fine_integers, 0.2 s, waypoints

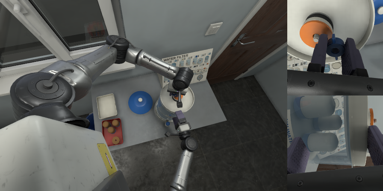R 447 82 1056, 27 95 -17, 5 17 98, 94. L 477 197 1159, 0 0 -100, -73 69 0, 26. Base. Head 60 69. Camera 188 49 1819, 18 31 -93, 87 -50 0
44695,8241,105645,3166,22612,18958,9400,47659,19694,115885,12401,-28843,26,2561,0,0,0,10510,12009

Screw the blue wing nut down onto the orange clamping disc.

44550,8083,105255,3242,22694,18696,9400,48527,19197,115885,18895,-25070,37,1633,3,1,1,10491,12004
